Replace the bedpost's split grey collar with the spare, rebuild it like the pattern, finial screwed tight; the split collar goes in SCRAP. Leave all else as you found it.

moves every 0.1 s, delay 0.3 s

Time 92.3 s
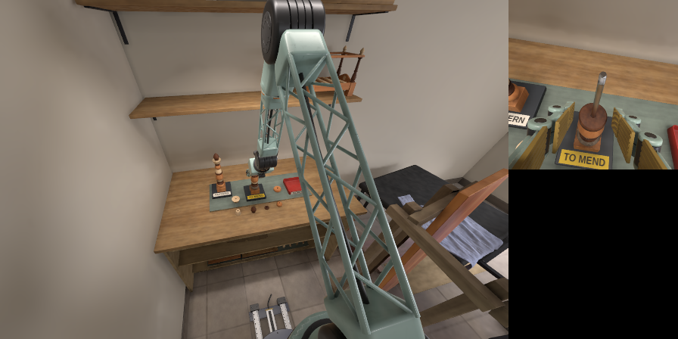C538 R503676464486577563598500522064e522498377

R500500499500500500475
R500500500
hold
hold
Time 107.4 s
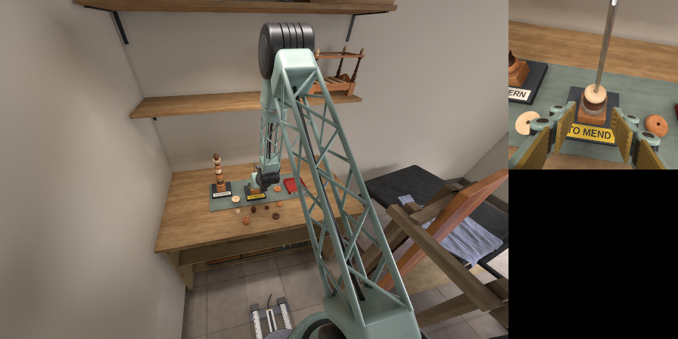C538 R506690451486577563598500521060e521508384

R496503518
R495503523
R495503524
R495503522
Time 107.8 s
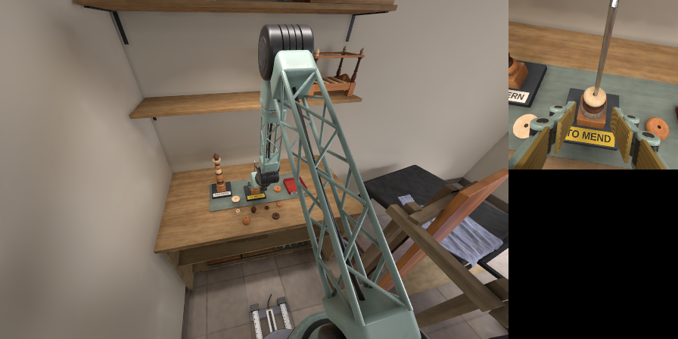C538 R505691454486577563598500521060e521509384

R496502516
R497501511
R499500506
hold
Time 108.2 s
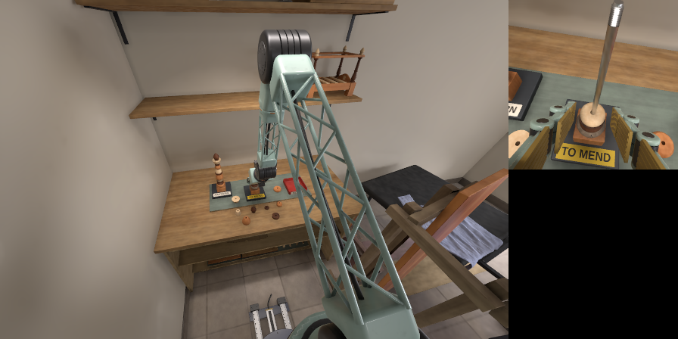C538 R503692464486577562598500521060e520511386

hold
R500500500500500500475
hold
hold
hold
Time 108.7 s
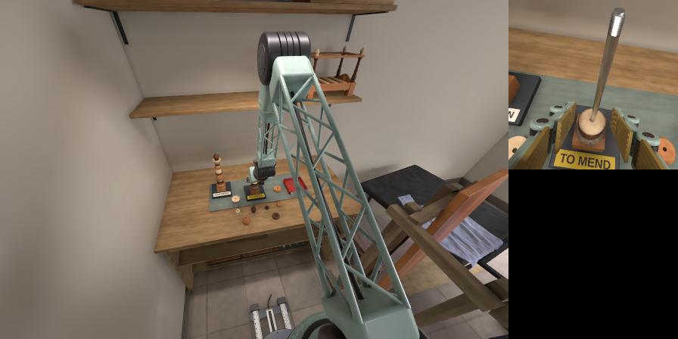C538 R503692466486577563598500521060e520512387

hold
hold
hold
R500500500500500500490
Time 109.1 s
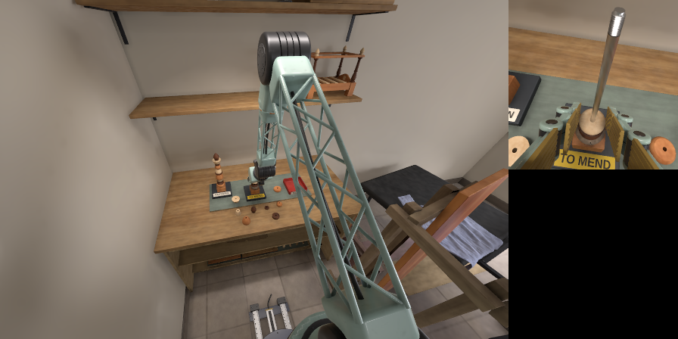C538 R503692466486577563598500521043e520512387

hold
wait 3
R500493500
R500484500
R500472500
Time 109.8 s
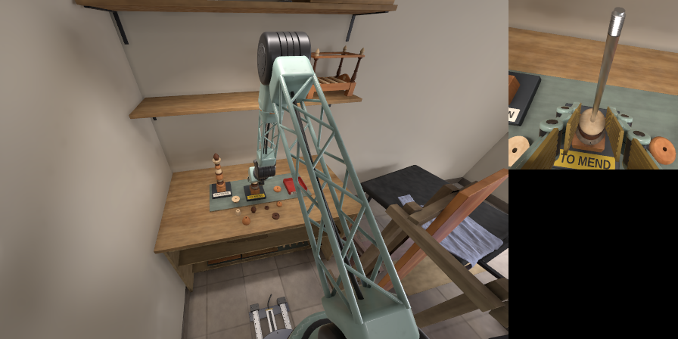C538 R503692466486577563598500521042e520512387

R500464500500500500500
R500458500
R500455500
R500454500
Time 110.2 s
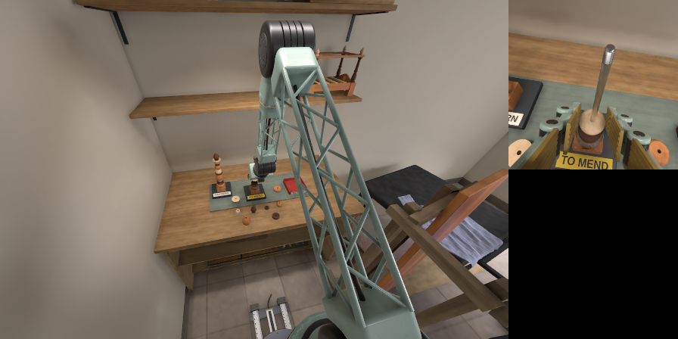C539 R503684466486577563598500521042e521507383

R500454500
R500454500
R500455501
R500456500
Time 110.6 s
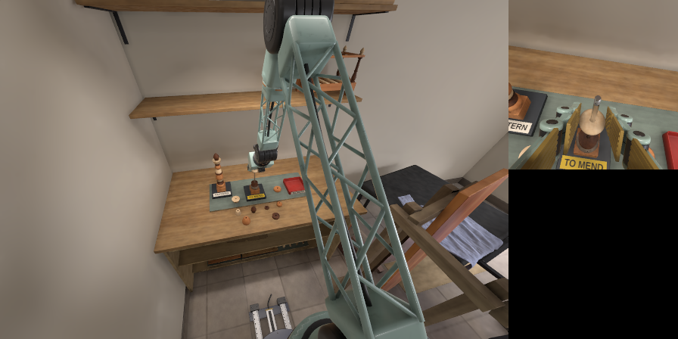C538 R503665466486577563598500521042e523492372

R499458499
R494466497500499500500
R489476494
R481487488501497500500
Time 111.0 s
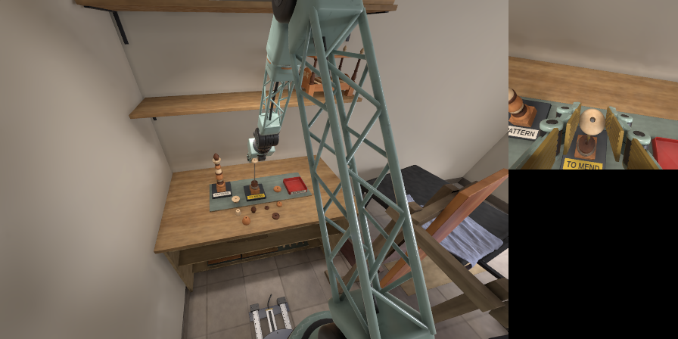C538 R503646466486577563598500521042e526479360

R474496482501496500500
R467508480500495500500
R463521480499494500500
R463532483500494500500
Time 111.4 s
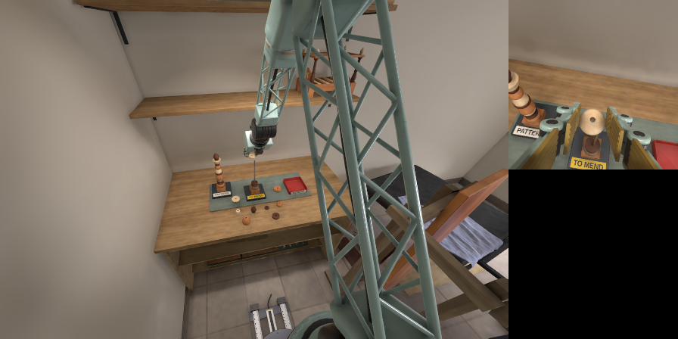C538 R497637462485576563597500524042e525472351

R466539485500495501500
R468542487500495501500
R470544488499495501500
R470545489499495501500
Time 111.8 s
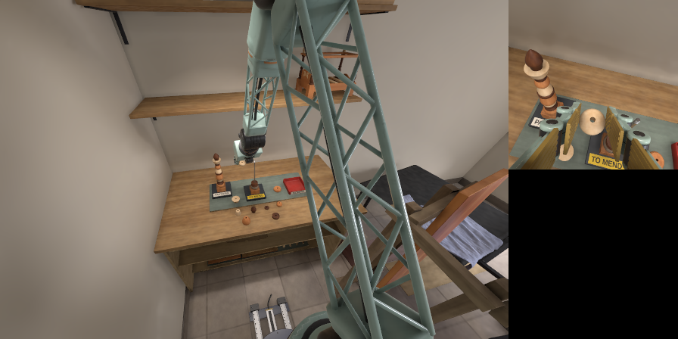C538 R482647454481577561595499531042e517475352

R470546489500495501500
R471545489500495501500
R471545489500495501500
R471545489500495500500
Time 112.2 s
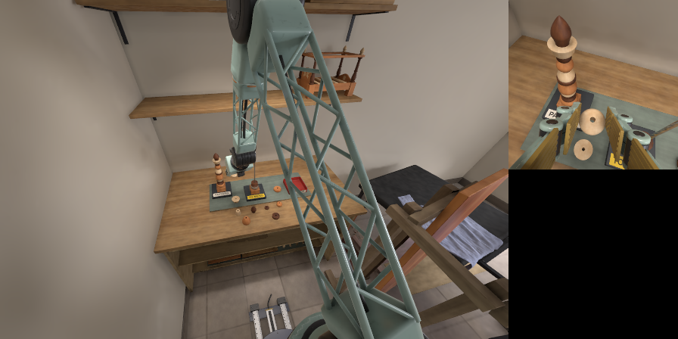C538 R470665450477577560593500537042e505487362

R471545489500495500500
R472545489500496500500
R474546490500496501500
R476548491500496501500
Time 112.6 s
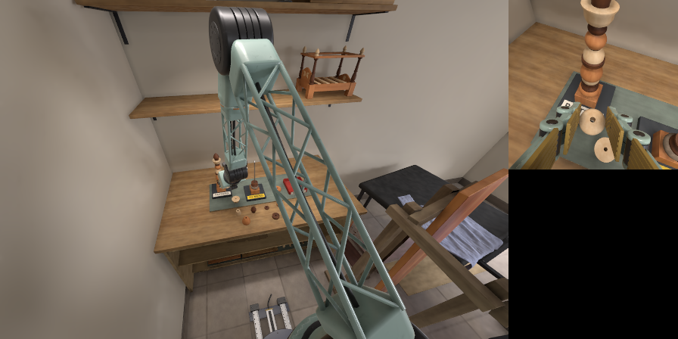C538 R458684445473577558590499543042e494502371

R481548493500497501500
R488543495
R495536497
R500525499500499500500
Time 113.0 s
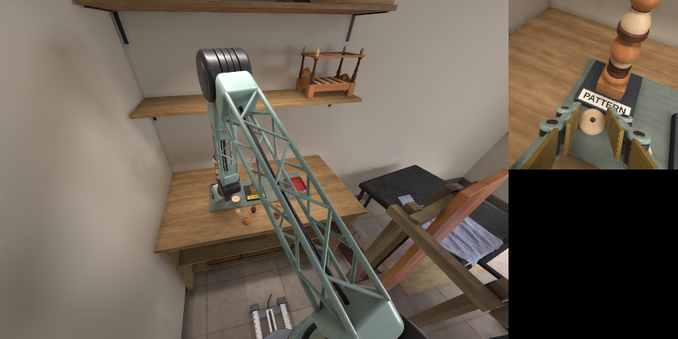C538 R447704441470577557588499547042e482520377

R501516500500499500518
R501508500
hold
hold
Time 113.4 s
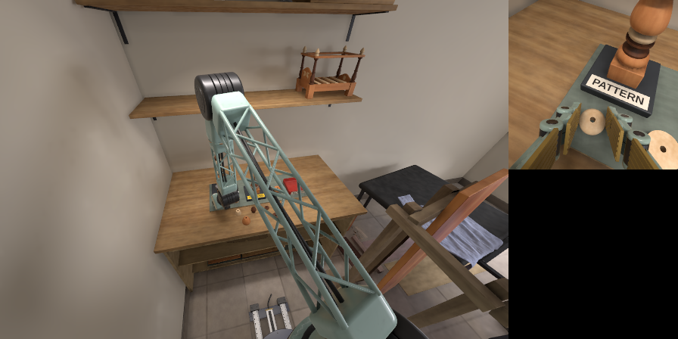C539 R445717440469576557587499548042e476535382

hold
hold
hold
hold
